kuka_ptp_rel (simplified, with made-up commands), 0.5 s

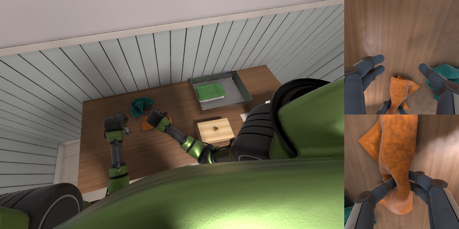R joints -35 -4 101 -24 -65 -140, 442 -14 39, 0 0 -100, -100 0 0, 9, tips 0 -14 144, 12 13 146, -12 13 146. L joints -8 -12 118 -6 -66 -171, 448 182 92, 0 0 -100, 100 2 0, 65, tips 0 41 146, 12 -40 147, -12 -40 147. Torso joints 741. Base. Camera 91 -18 875, 41 -13 -90, -31 -95 0

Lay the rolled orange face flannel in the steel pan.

R: PTP_REL {A1 -0.18, A2 -0.29, A3 -0.42, A4 -0.25, A5 0.56, A6 0.52}
R: GRIP(0.0)
L: PTP_REL {A1 0.02, A2 0.21, A3 -0.24, A4 0.02, A5 0.03, A6 -0.02}
L: GRIP(65.2)
